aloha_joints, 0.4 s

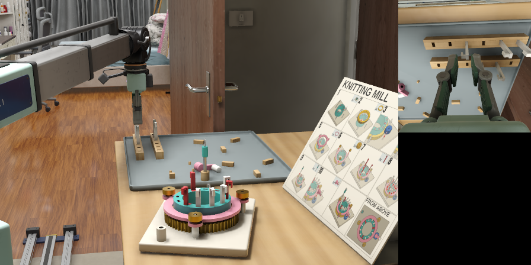R joints -25 94 216 216 0 -94 -116, 859 372 107, 0 0 -100, 63 77 0, 21. Torso joints 666. Base. Camera -260 -863 479, 72 65 -24, 66 -75 -1
[-0.432, 1.637, 0.216, 0.216, -0.004, -1.638, -2.023, 0.22, 0.666, 0.000, 0.000, 0.000]

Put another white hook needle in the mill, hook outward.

[-0.432, 1.629, 0.216, 0.216, -0.002, -1.628, -2.022, 0.22, 0.666, 0.000, 0.000, 0.000]
